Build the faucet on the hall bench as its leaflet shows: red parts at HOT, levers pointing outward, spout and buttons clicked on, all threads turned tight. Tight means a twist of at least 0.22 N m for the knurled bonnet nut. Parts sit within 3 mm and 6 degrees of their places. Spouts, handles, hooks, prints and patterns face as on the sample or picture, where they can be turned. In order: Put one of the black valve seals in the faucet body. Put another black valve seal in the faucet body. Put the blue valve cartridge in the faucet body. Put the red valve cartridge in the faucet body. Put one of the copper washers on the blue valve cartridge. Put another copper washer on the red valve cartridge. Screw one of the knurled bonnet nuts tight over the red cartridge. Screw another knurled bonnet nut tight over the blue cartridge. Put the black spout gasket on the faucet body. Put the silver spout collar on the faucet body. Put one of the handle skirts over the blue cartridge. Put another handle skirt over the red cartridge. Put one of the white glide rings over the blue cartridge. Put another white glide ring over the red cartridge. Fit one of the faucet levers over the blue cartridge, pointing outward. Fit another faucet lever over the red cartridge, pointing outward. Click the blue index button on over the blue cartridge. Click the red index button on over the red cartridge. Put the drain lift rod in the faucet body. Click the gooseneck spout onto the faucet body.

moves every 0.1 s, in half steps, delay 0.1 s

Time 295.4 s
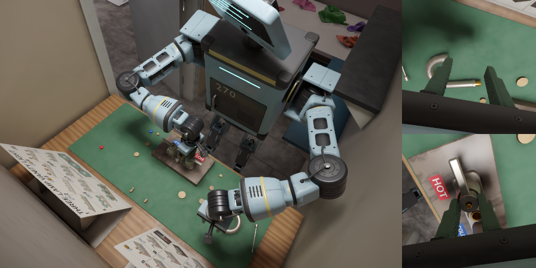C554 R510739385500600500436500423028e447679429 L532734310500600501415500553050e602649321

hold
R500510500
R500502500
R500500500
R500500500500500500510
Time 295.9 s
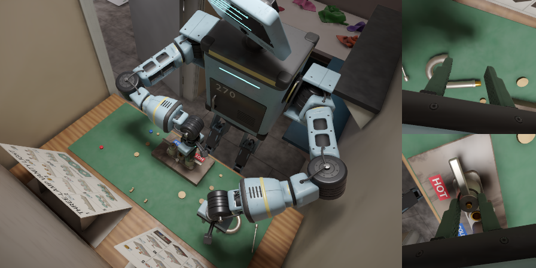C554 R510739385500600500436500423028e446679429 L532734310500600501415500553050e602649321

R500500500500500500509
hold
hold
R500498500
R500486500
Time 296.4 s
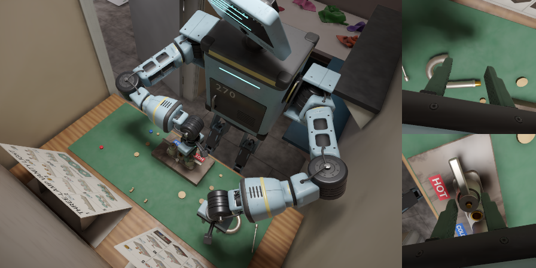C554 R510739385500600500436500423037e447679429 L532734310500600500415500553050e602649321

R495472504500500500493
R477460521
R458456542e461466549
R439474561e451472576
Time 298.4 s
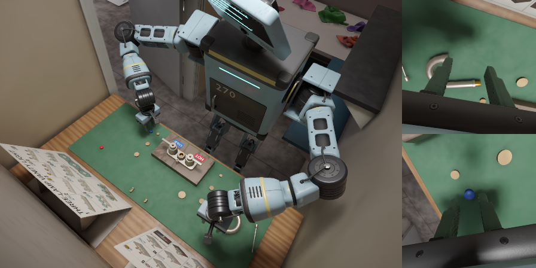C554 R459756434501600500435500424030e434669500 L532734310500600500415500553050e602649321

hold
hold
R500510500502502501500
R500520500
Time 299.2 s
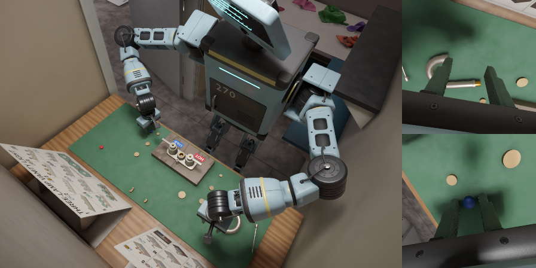C554 R459762434500600501434501425030e433672498 L532734310500600501415500553050e602649321

hold
R500500500500500500470
hold
hold
hold
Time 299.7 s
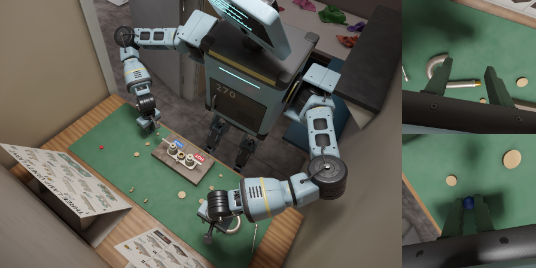C554 R459762434500600501434501425016e433672498 L532734310500600500415500553050e602649321

hold
hold
R500486500
R501468498
R507442493
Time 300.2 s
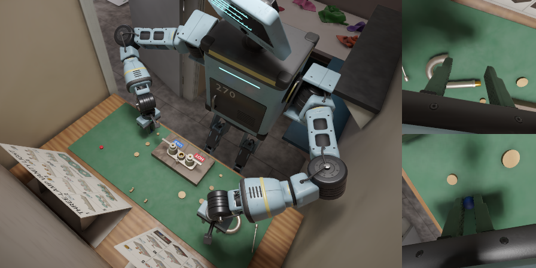C554 R459760434500600501434501425016e433671498 L532734310500600501415500553050e602649321

R514422485
R524414472e492478486
R537420459e487486459
R551432444e484498431
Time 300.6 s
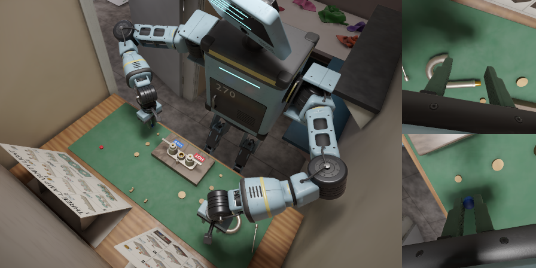C554 R464742429500600500434500425016e432667496 L532734310500600500415500553050e602649321

R560448433e484508408
R564464427e488512389
R566474423
R569478422
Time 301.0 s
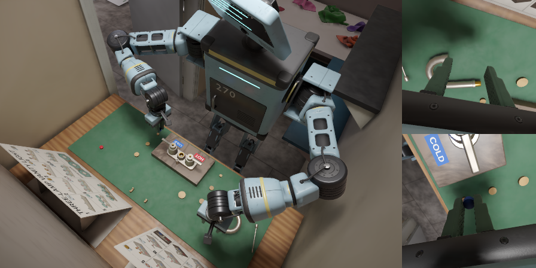C554 R475734416500600501434501425016e430668480 L532734310500600501415500553050e602649321

R567480426
R558488437
R546496448
R529506468
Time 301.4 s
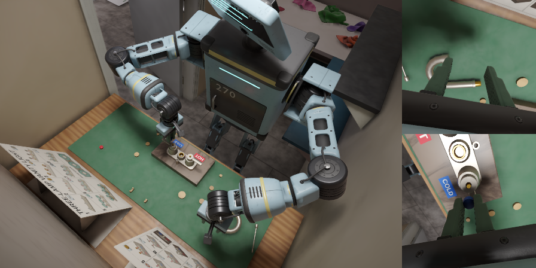C554 R490730400500600501434501425016e434671452 L532734310500600500415500553050e602649321

R513516487
R501514498
hold
R500500500
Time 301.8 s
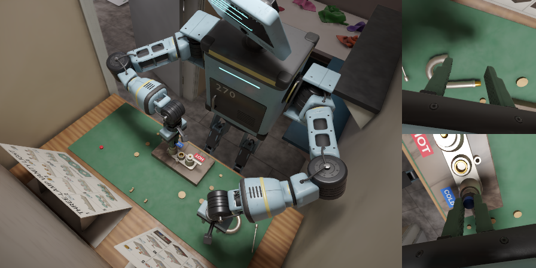C554 R491733398500600501434501425016e435673450 L532734310500600500415500553050e602649321

hold
R500500500
R495504504
R491508506
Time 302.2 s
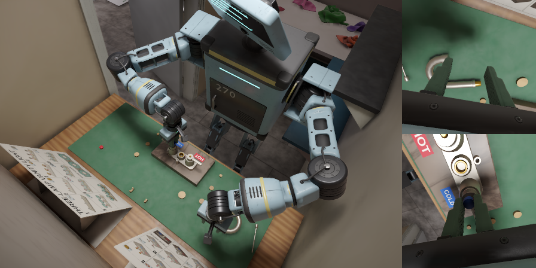C554 R491733398500600501434501425016e434673450 L532734310500600501415500553050e602649321

R492510505
R496510502
R499510502
R500508500
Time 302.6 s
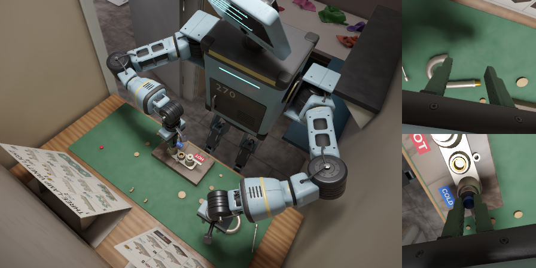C554 R490735399500600501434501425016e434674452 L532734310500600501415500553050e602649321

R500504500
hold
hold
R500506500
R500512500e500498500
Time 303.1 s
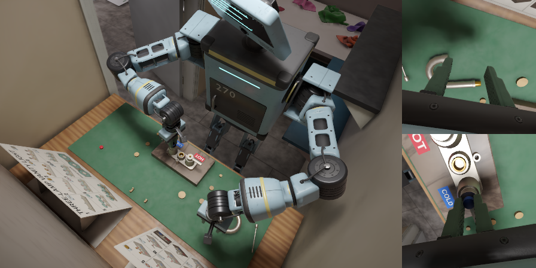C554 R490736399500600501434501425016e434675452 L532734310500600500415500553050e602649321

R500518500
R500524500
R500528500500500500500
R500532500
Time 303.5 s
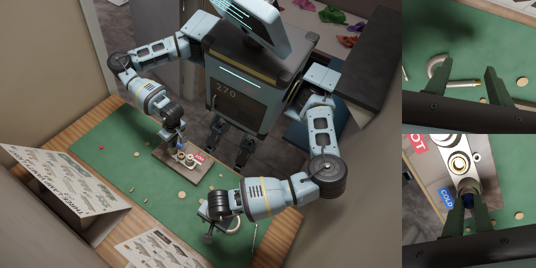C554 R490736399500600500434500425016e434674452 L533734311500600500415500553050e602649321

R500534500
hold
hold
hold
R500522500
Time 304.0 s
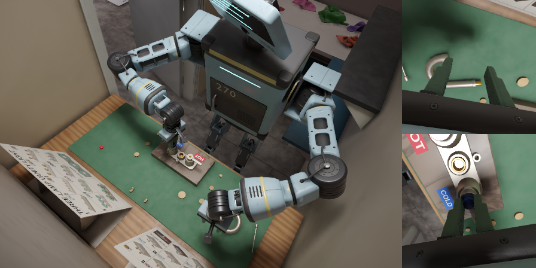C554 R490737399499600500434500425016e434674452 L533734311500600501415500553050e602649321

R500512500
R500504500
R500496500
hold
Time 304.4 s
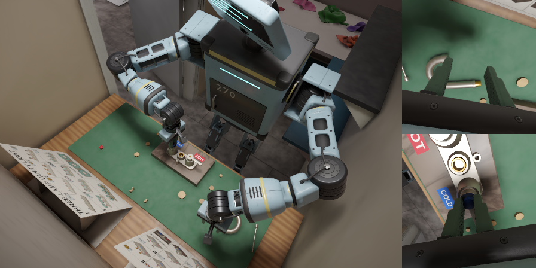C554 R490737399500600500434500425016e434674452 L532734310500600501415500553050e602649321

hold
hold
hold
R501496498500500500510
hold
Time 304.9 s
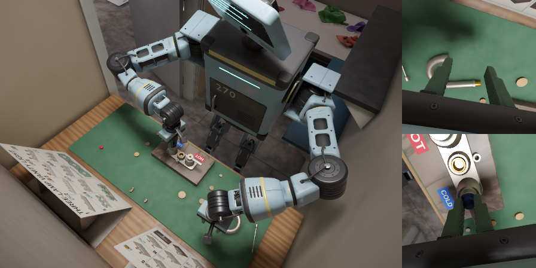C554 R490737399500600500434500425016e434674452 L532733310500600500415500553050e602649321

hold
hold
R499498502
R499486502
